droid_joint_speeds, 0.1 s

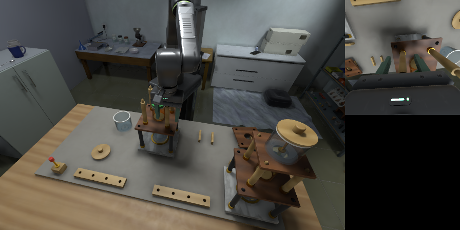R joints -40 33 88 0 59 17, 469 252 229, 0 0 -100, 38 -92 0, 65. Torso joints 473. Base. Camera 837 521 655, -62 -41 -67, -57 82 2

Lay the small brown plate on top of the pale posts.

[-0.01, -0.13, -0.08, 0.00, 0.21, 0.01, 0.41, 0.001, 0.000, 0.000, 0.00]
